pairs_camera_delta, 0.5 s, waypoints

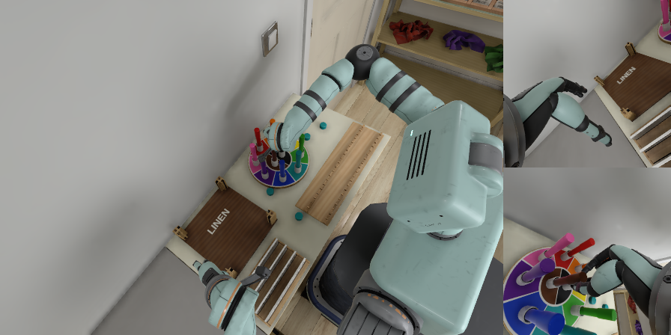R 76 -74 936, 22 45 87, -39 -77 50, 12, tips 13 21 105, 14 52 105, 6 38 52. L -77 260 646, 12 47 87, 80 48 -37, 81, tips 13 10 103, 18 -89 104, 3 -90 105. Base. Camera 1684, -12 -47 -87

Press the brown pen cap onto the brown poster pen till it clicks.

R: position x=+17 y=-5 z=-70 rotation rx=+0.0 ry=+0.1 rz=-0.1 grip=+28 thumb thumb_x=+0 thumb_y=-18 thumb_z=+0 index index_x=-1 index_y=+23 index_z=+1 middle middle_x=+0 middle_y=-2 middle_z=+10 | L: position x=+0 y=+0 z=+0 rotation rx=-0.1 ry=+0.0 rz=+0.0 | base forward=+0 left=+0 turn_left=+0.0
